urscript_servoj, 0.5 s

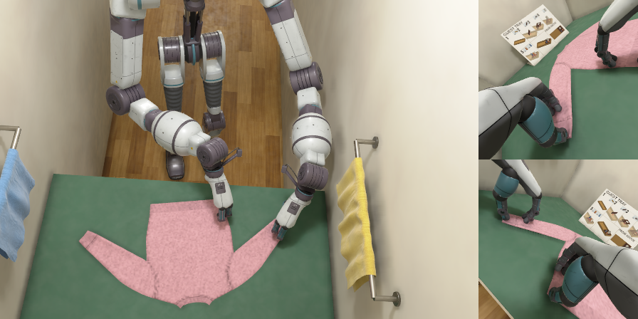R joints 22 13 -34 103 -2 -78 37, 618 -18 822, 1 1 -100, 100 0 1, 40, tips 21 28 153, 30 88 155, 6 88 155. L joints 33 25 -24 83 46 -65 -23, 730 183 821, 1 0 -100, -77 64 0, 40, tips 22 -28 153, 30 -88 155, 6 -88 154. Torso joints 569. Base. Camera 1182 -267 2385, -42 20 -88, 24 97 11
servoj([0.3853, 0.2211, -0.6003, 1.8062, -0.0377, -1.3689, 0.6431]) # right
rq_move(169) # right
set_thumb([0.021, 0.028, 0.153]) # right
set_index([0.030, 0.088, 0.155]) # right
set_middle([0.006, 0.088, 0.155]) # right
servoj([0.5841, 0.4292, -0.4210, 1.4484, 0.7977, -1.1276, -0.4045]) # left
rq_move(169) # left
set_thumb([0.022, -0.028, 0.153]) # left
set_index([0.030, -0.088, 0.155]) # left
set_middle([0.006, -0.088, 0.154]) # left
set_torso([0.569])
set_base([0.000, 0.000, 0.0000])

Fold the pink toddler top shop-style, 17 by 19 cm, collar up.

servoj([0.3922, 0.2180, -0.5996, 1.7943, -0.0380, -1.3616, 0.6418]) # right
rq_move(214) # right
set_thumb([0.021, 0.029, 0.153]) # right
set_index([0.030, 0.081, 0.155]) # right
set_middle([0.006, 0.080, 0.155]) # right
servoj([0.5943, 0.4218, -0.4243, 1.4338, 0.7956, -1.1240, -0.4081]) # left
rq_move(215) # left
set_thumb([0.021, -0.033, 0.153]) # left
set_index([0.029, -0.080, 0.155]) # left
set_middle([0.006, -0.081, 0.154]) # left
set_torso([0.568])
